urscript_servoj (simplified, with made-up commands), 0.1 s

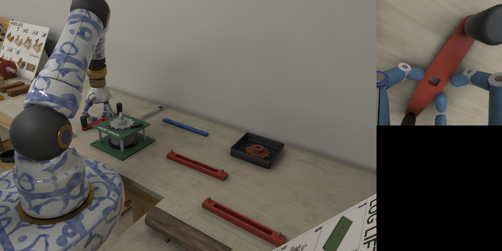R joints -34 48 25 88 -24 50 -32, 395 407 4, 0 0 -100, -15 99 1, 39, tips 0 -33 136, 20 15 130, -19 15 130. Torso joints 534. Base. Camera -86 -556 517, 63 63 -46, 71 -70 3
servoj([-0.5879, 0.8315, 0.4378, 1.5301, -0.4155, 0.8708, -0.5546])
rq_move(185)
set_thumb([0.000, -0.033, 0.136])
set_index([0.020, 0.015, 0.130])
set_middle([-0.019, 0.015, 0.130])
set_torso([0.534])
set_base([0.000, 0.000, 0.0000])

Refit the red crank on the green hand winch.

rq_move(212)
set_thumb([0.000, -0.016, 0.125])
set_index([0.009, 0.003, 0.123])
set_middle([-0.007, 0.003, 0.122])
